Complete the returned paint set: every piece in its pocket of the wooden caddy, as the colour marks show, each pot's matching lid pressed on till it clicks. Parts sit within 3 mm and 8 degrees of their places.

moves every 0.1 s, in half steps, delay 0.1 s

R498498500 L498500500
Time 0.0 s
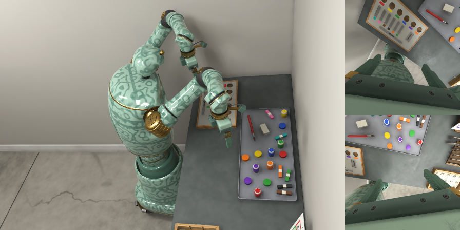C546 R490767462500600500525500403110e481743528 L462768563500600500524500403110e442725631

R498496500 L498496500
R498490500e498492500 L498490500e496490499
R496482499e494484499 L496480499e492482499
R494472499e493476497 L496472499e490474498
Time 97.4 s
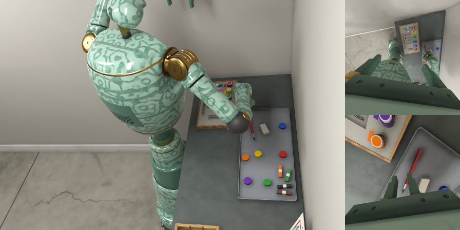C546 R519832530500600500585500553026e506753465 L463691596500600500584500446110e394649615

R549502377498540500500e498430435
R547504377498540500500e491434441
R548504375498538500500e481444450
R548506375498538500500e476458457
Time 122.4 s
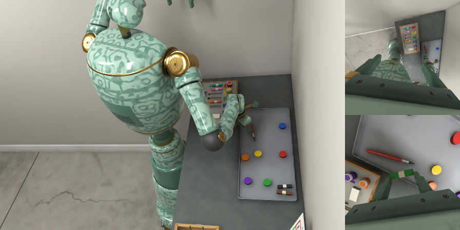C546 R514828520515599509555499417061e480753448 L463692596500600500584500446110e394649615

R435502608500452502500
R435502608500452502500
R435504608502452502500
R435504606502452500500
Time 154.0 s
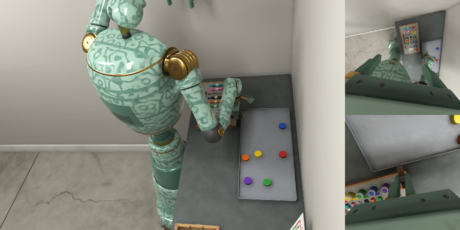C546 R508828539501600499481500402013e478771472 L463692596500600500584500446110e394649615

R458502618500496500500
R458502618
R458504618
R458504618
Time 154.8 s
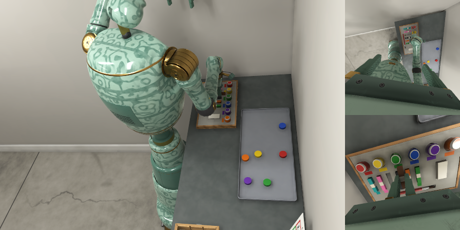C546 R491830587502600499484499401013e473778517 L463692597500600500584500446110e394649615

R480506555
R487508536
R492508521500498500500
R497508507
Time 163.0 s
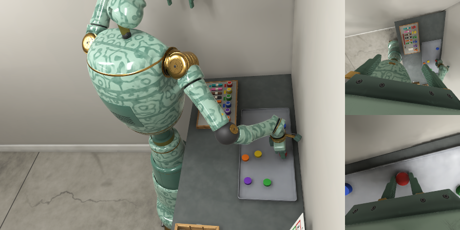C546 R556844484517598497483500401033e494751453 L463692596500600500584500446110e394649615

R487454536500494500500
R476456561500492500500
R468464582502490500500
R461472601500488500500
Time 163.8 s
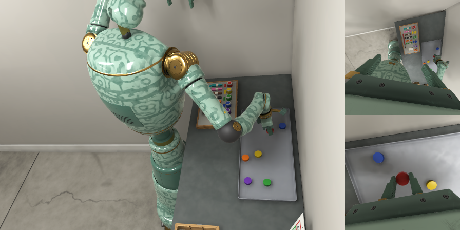C546 R546831511518598498495499400033e497753457 L463692596500600500584500446110e394649615

R456492618502486500500
R456496618500486500500
R455496620500486500500
R455498620502486500500
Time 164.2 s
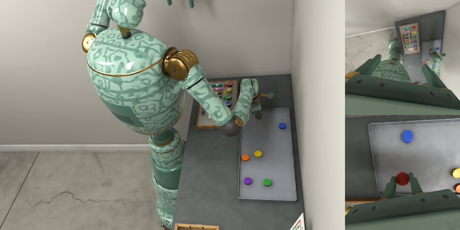C546 R535829539518598500506499400033e498763472 L463691596500600500584500446110e394649615

R456500618502484500500
R456500618502484500500
R456500618500486500500
R454502617500486500500
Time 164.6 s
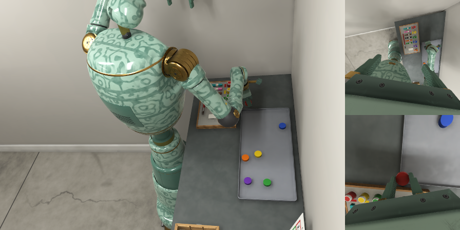C546 R526829564518598503517500401033e497771492 L463692596500600500584500446110e394649615

R453504619502486500500
R455504620502486498500
R456504616502486498500
R458506606502486500500
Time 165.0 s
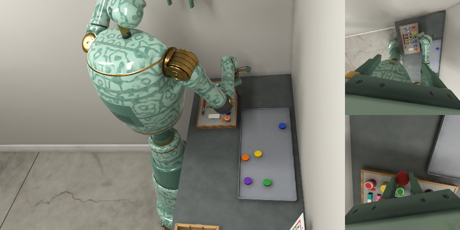C546 R516830589518598504527499404033e492773516 L463692597500600500584500446110e394649615

R462506595502488500500
R470506576502490500500
R477506557502492500500
R487508534
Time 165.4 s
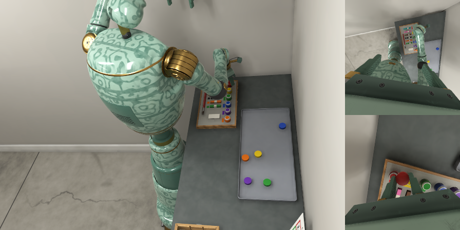C546 R509831609518598506535499406033e488769534 L463692597500600500584500446110e394649615

R492508519500498500500
R496508509
R498508502
hold
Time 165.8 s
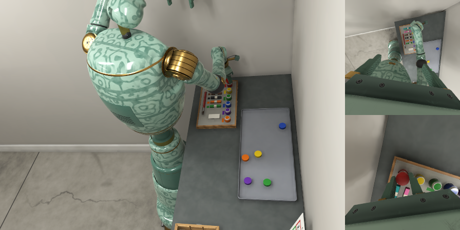C546 R507833615517598506537499407033e487767540 L463692596500600500584500446110e394649615

R500502498
hold
hold
hold
R502504500
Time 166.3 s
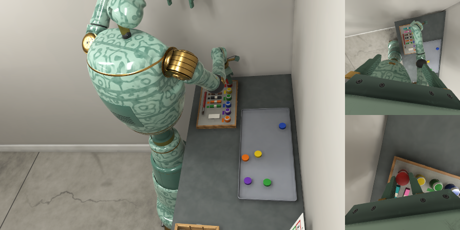C546 R507833615517598506537499407033e487767540 L463692597500600500584500446110e394649615

R504510501
R502512500
R500512500
R498512500
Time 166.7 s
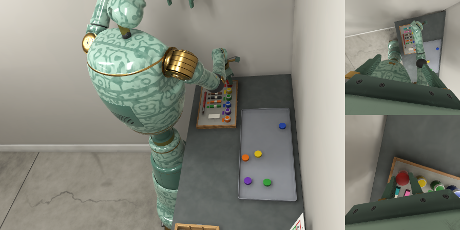C546 R507836615517598506537499407033e487766541 L463692597500600500584500446110e394649615

R500508500
hold
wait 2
R498506498
R498510498
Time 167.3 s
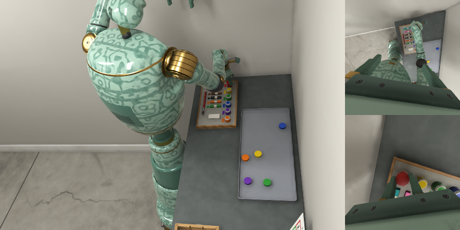C546 R507837615517598506537499407033e487766542 L463692596500600500584500446110e394649615

R498514498
R498516498
R500516500
R500518500
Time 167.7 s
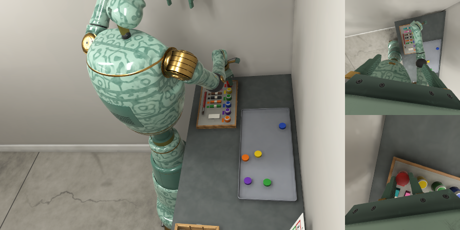C546 R507837615518598506537499407033e487766542 L463691596500600500584500446110e394649615

hold
hold
R498514498
R498510498
R498508498
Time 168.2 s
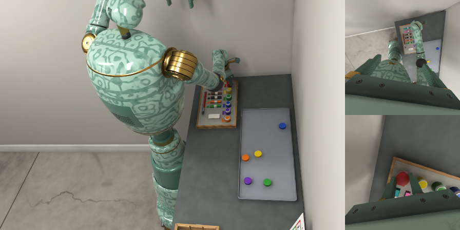C546 R507837615518598506537499407033e487766542 L463691596500600500584500446110e394649615

R498506500500500502510
R498506500500500502509
hold
hold
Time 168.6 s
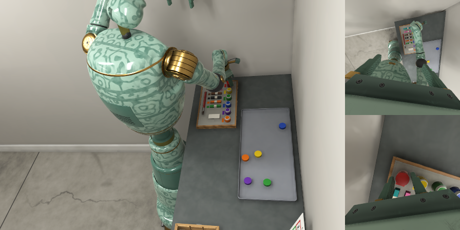C546 R507838615517598506537499407042e487766542 L463692597500600500584500446110e394649615

hold
hold
hold
hold
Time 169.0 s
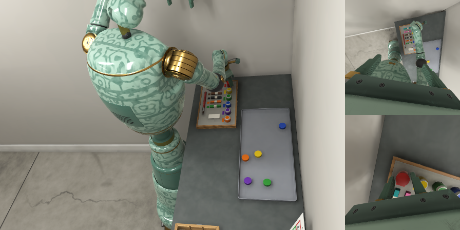C546 R507838615517598506537499407042e487766542 L463691596500600500584500446110e394649615

R500496498
R500490498
R500482500
R501478496
R504478480500502500500
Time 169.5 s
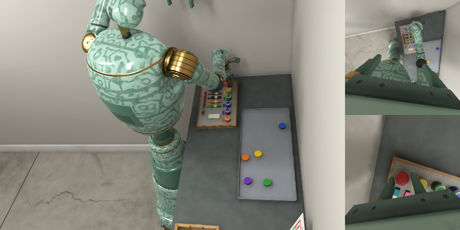C546 R507836615517598506537499407042e487766541 L463692596500600500584500446110e394649615

R505482460500506502504e512516457
R510488435500508502500
R513492411497510504500
R516494391497514506500
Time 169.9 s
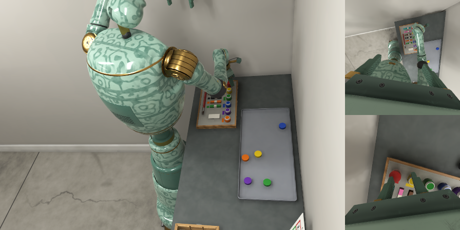C546 R508832607516598506534500406046e489770532 L463692597500600500584500446110e394649615

R519492379497516506500
R520494371499516504500
R520496370499516504500
R520498370497516506500e510494384
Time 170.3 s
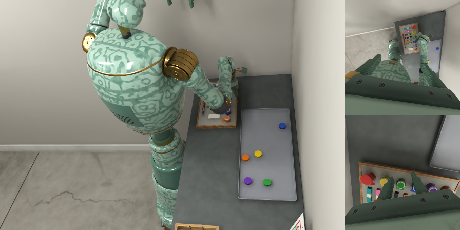C546 R512831583513599504524500403046e490775510 L463692597500600500584500446110e394649615

R518498371497516506500e511484386
R518500371497516506500e507474385
R520500371499518506500
R520502371499518506500
